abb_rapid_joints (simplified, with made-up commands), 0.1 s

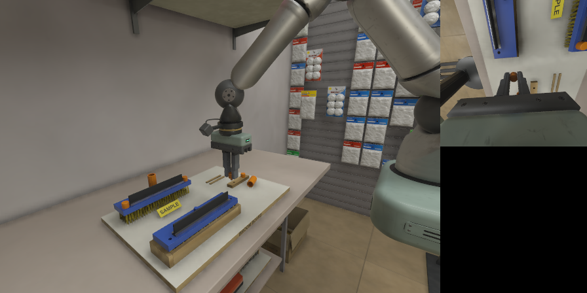R joints -28 34 5 106 -4 41 -54, 468 270 112, 0 0 -100, 100 0 0, 16. Torso joints 473. Camera 113 712 358, 64 -72 -28, -75 -66 -4
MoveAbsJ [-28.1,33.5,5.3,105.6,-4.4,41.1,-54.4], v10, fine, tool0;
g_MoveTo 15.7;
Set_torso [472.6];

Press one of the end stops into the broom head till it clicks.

MoveAbsJ [-32.1,33.2,5.7,105.6,-4.4,41.4,-50.1], v300, fine, tool0;
g_MoveTo 0.0;
